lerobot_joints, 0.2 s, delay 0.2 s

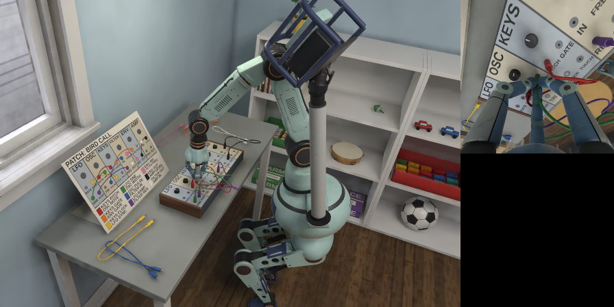R joints -14 6 120 -4 42 -147, 365 89 830, 1 0 -100, -96 28 0, 3, tips 0 -10 146, 8 5 147, -8 5 146. Torso joints 122. Base. Camera 155 1247 1787, 6 -81 -58, -99 -12 7
{"j1.pos": -13.6, "j2.pos": 5.9, "j3.pos": 120.4, "j4.pos": -4.2, "j5.pos": 41.7, "j6.pos": -147.2, "grip.pos": 2, "thumb_x.pos": 0.0, "thumb_y.pos": -9.5, "thumb_z.pos": 146.3, "index_x.pos": 8.2, "index_y.pos": 4.7, "index_z.pos": 146.8, "middle_x.pos": -8.4, "middle_y.pos": 5.0, "middle_z.pos": 145.8, "t1.pos": 121.7, "forward.pos": 0.0, "left.pos": 0.0, "turn_left.pos": 0.0}

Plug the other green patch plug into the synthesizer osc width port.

{"j1.pos": -13.7, "j2.pos": 5.5, "j3.pos": 120.2, "j4.pos": -4.2, "j5.pos": 42.5, "j6.pos": -147.1, "grip.pos": 4, "thumb_x.pos": 0.0, "thumb_y.pos": -13.5, "thumb_z.pos": 146.4, "index_x.pos": 11.1, "index_y.pos": 6.7, "index_z.pos": 145.9, "middle_x.pos": -11.5, "middle_y.pos": 6.1, "middle_z.pos": 145.9, "t1.pos": 121.5, "forward.pos": 0.1, "left.pos": 0.0, "turn_left.pos": 0.0}
